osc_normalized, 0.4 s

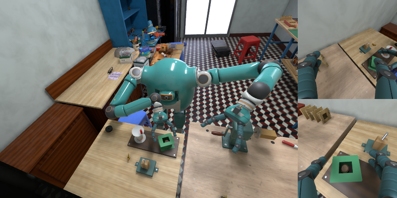R 432 32 109, 69 34 -64, 44 -90 -1, 106, tips 0 -62 145, 12 61 147, -12 61 147. L 500 278 300, 61 -54 -58, -67 -74 0, 126, tips 0 75 146, 12 -74 147, -12 -74 147. Base. Camera 849 133 830, -68 -26 -68, -25 96 -12

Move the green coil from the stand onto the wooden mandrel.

[-0.021, 0.015, -0.061, 0.000, 0.000, 0.000, -0.69, 0.000, 0.000, 0.000, 0.000, 0.000, 0.000, 0.000, 0.000, 0.000, 0.000, 0.000, 0.000, 0.000, 0.000, 0.000, -1.00, 0.000, 0.000, 0.000, 0.000, 0.000, 0.000, 0.000, 0.000, 0.000, 0.000, 0.000, 0.000]
